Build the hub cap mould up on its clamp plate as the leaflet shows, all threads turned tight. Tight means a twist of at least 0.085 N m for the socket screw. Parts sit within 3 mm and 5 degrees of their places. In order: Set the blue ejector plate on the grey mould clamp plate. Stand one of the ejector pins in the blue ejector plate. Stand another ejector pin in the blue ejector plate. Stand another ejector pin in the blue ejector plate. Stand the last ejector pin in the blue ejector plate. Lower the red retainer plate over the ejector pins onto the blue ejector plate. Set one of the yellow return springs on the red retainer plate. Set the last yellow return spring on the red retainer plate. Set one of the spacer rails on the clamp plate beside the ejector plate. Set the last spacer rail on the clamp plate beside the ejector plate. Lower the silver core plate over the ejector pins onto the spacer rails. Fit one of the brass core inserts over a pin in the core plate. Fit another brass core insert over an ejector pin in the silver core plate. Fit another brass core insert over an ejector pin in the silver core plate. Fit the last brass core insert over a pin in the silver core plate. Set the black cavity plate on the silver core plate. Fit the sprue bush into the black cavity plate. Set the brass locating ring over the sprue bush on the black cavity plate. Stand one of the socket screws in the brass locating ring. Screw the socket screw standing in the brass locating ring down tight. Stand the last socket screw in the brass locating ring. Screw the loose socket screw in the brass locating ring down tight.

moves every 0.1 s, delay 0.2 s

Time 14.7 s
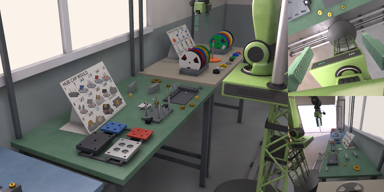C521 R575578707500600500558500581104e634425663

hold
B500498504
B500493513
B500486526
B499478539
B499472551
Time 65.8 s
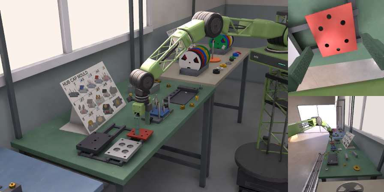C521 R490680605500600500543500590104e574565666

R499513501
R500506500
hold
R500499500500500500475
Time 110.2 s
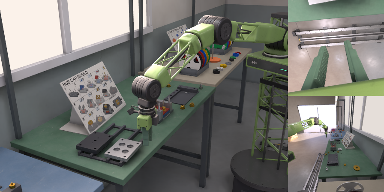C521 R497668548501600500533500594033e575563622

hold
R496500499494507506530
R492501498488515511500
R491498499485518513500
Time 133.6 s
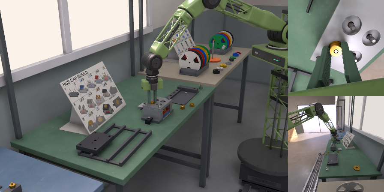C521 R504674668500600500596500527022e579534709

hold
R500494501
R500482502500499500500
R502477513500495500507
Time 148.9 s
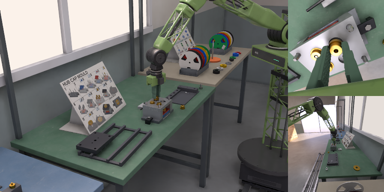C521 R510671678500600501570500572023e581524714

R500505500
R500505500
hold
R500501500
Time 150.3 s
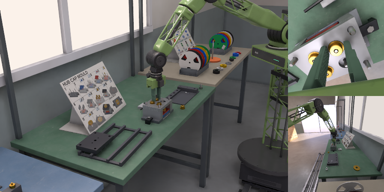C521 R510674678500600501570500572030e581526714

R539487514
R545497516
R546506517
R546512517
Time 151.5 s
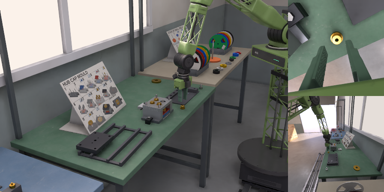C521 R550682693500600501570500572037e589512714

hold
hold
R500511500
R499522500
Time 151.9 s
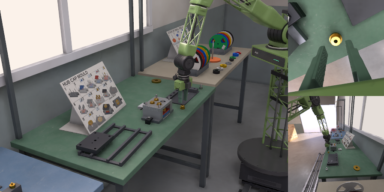C521 R550683693500600501570500572037e588513713

R499524500
R500516501
R501508501
R500503500
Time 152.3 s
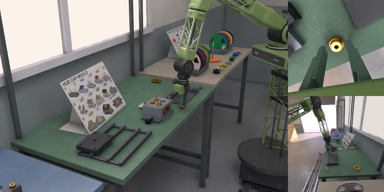C521 R550690693500600501570499572037e585519712

hold
R500500500500499500473
hold
hold
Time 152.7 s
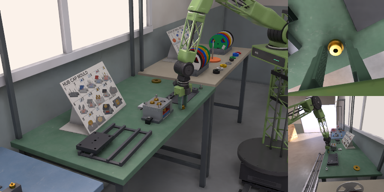C521 R550692693500600501570500572037e585520712

hold
hold
hold
hold
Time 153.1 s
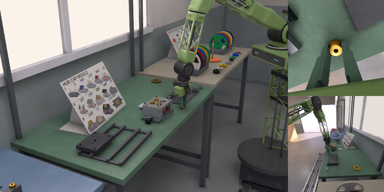C521 R550692693500600501569499572023e585520712

hold
R498482498
R495464496
R487453492
R478455486
R470460480
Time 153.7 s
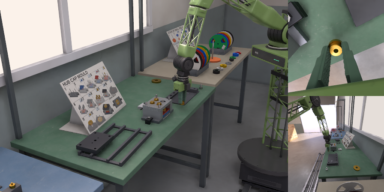C521 R549682692500600501569500572023e587515713

R464465475
R458475472
R457485471
R463500475
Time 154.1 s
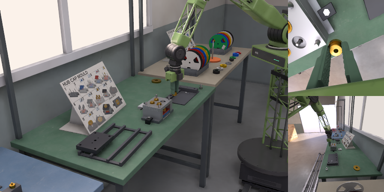C521 R535666683500600501569499572023e592507714

R472511481
R485511490
hold
R500500500
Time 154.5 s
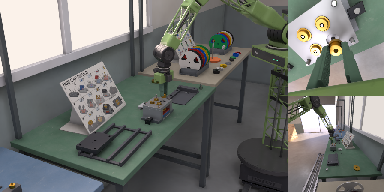C521 R521666674501600501569499572023e588516711

hold
R500501500
hold
R501499500
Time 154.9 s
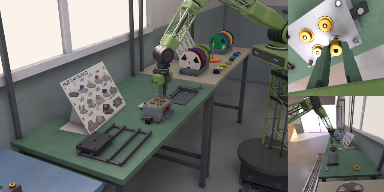C521 R520667673500600501569499572023e587517711

hold
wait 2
R500501500
R500503500
R500505500
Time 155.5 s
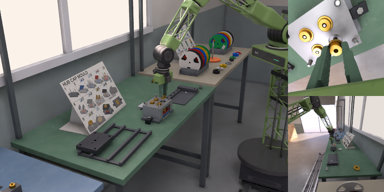C521 R520667673500600501569499572023e587517711

R499506500
R500506500
R500505501
R500505500
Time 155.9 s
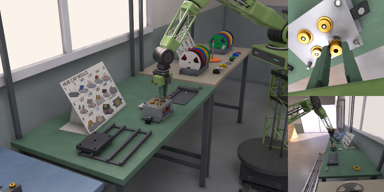C521 R520669673500600501569499572023e586519710

R500505500
R500506500
R500505500
R500505500
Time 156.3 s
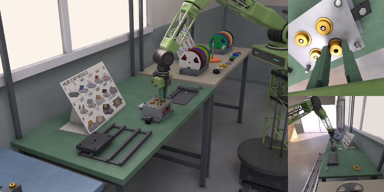C521 R520671673500600501569499572023e586520710

R500506500
R500505500
R500503500
hold
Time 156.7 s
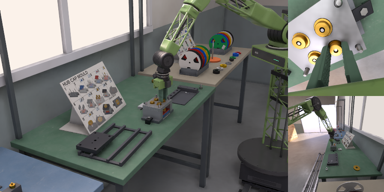C521 R520674673500600501569499572023e585522709

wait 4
R500501500
hold
hold
R500501500500500500510
R500501500500500500507
hold
hold
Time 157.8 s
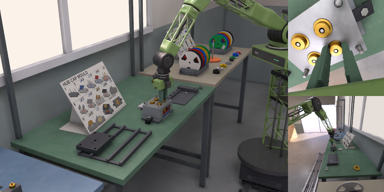C521 R520674673500600501569499572023e585523709

R499499500
R500492500
R500485500
R500481500
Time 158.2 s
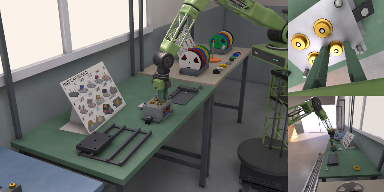C521 R520674673500600501569499572030e585523709

R500483500
R500490500
hold
hold
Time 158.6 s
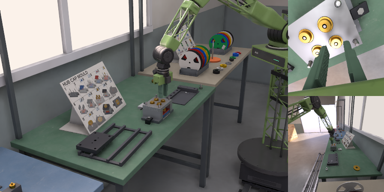C521 R520667673500600501569500572030e587518711

R500500500
hold
hold
R500500500
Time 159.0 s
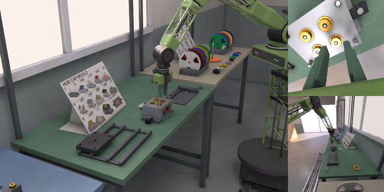C521 R520666673500600501569499572030e587517711

R500499500
hold
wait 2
B503503502
B511510507
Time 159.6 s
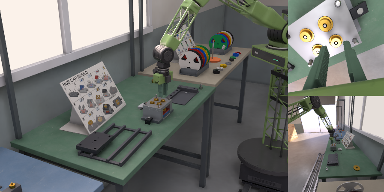C521 R520666673500600501569499572030e587517711

B522520513
B531529519
B539536523
B544539526
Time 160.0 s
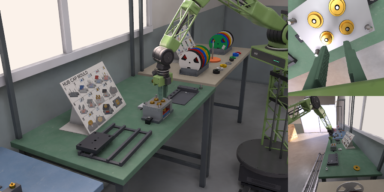C521 R519666660500600500567500574030e586517703

B546539526
B545536525
B540531523
B532524519
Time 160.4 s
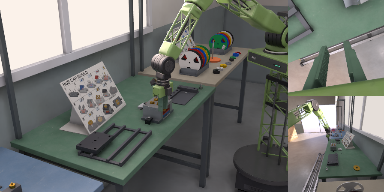C521 R517666622500600501561499579030e580517670

B523516513
B511508506
hold
hold
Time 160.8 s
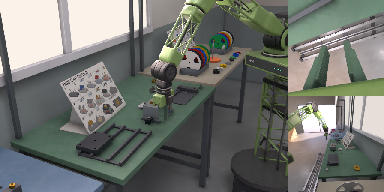C521 R516666598500600501557499582030e577517646

hold
hold
hold
hold
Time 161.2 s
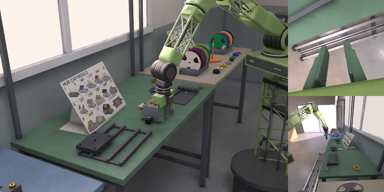C521 R516666598500600501557499582030e577517646

hold
R486499493493506508540
R472498486485512516540
R466496483481514519540
R465496482480513521538
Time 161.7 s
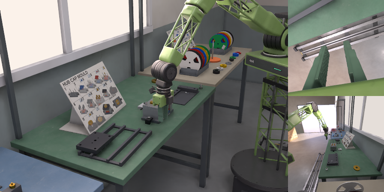C521 R514666597496600497560505580031e577516646

R465495483480509522500
R465494484481504522500
R466494485483504521500
R470496487487508518500
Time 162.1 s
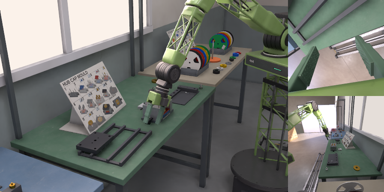C521 R499665589465590473565544562078e576515648

R472497489491511514500
R472498491493513512500
R470498492493514512500
R469499492495516514500
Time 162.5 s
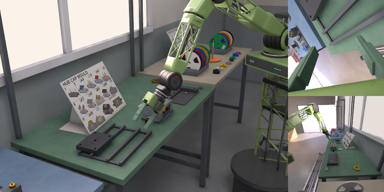C521 R486663583440571463556570544079e574521646

R468498492496518515500
R468500492497520515500
R467500494498523515500
R468501495499524514500
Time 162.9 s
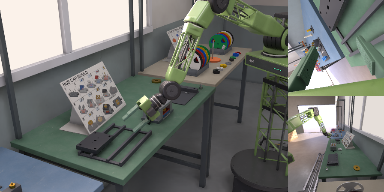C521 R473662580421555474549583526079e574532638

R471504495499525513500
R473506496498525511500
R477509496497525509500
R483512499496524506500
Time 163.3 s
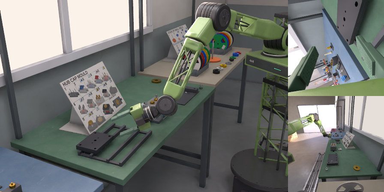C521 R459663578407538503538592508079e574552628

R488516500496522503500
R492516500496518502500
R496510500497510501500
hold
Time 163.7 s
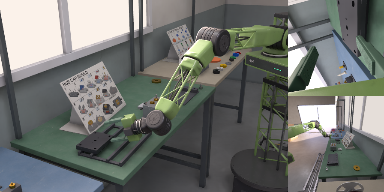C521 R451668577411531533530595492079e574579621

hold
hold
hold
R499501500
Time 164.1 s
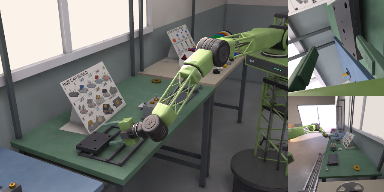C521 R450670577414531540528595486079e574588620

R496509502
R492518504
R487519506
R486513506
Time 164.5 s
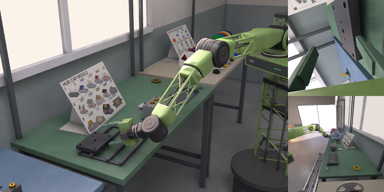C521 R449672577414531540528595487079e573590620

R487507506500500501500
R489505505
R490504505
R491503504500500500460
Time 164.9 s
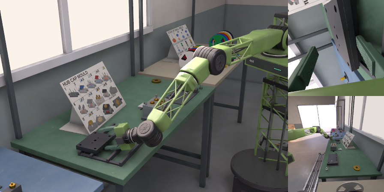C521 R444678580414531540528595487079e571599622

R494502503500500500460
R497501501500500500460
R497498501500500500460
R496498501500500500460
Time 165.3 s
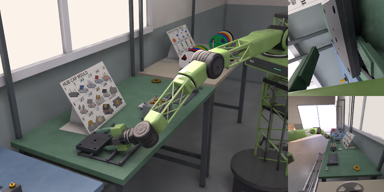C521 R440680581414531541528595487071e569604624

R497498501500500501460
R498499501500499501470
hold
R499499500500500500500
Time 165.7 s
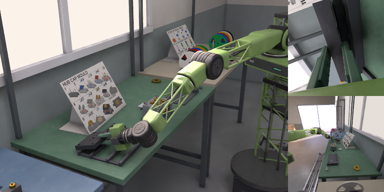C521 R439680582414531541528595487020e569605625

hold
R500499500
hold
hold
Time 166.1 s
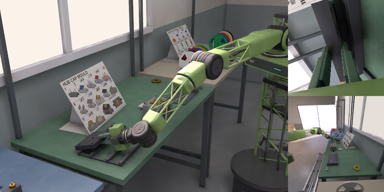C521 R439680582414531540528595487020e569605625

R501484501
R504470504500501501500
R514463516501503503500
R525470526503505503500
R531476534504506503500
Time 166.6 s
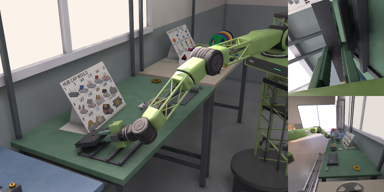C521 R439674583414532541528595486020e568597625

R535478539505506503500
R537484541505505504500
R538486542504505505500
R539488542504504505500
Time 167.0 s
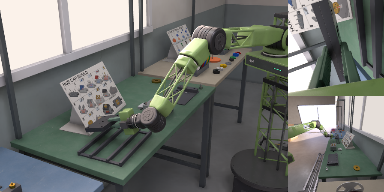C521 R452664597417527548525596488020e570572626

R538489542504504505500
R538490542504503506500
R538492542503502506500
R538493541503501506500
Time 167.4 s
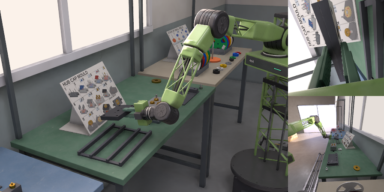C521 R468659615418520554518598492020e573555628

R538493541504501506500
R538495541504500506500
R538496542503499506500
R538497542502499506500
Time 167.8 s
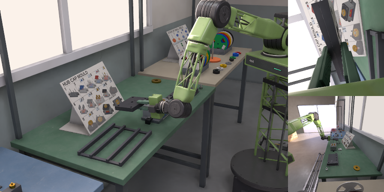C521 R485656632418512556511599495020e574545631

R537499541502498505500
R537501540503498504500
R537503541502497504500
R533507536502497504500
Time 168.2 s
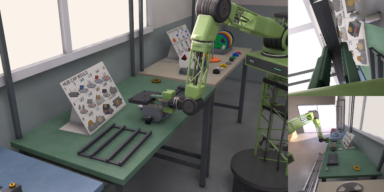C521 R501656650416505553505600497020e574540633

R527512530501498503500
R517510518501499502500
R507504508
hold
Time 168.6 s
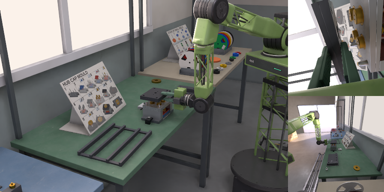C521 R515659665413502549501600499020e572542635

hold
R500499500501500502500
hold
R500499500501499502500
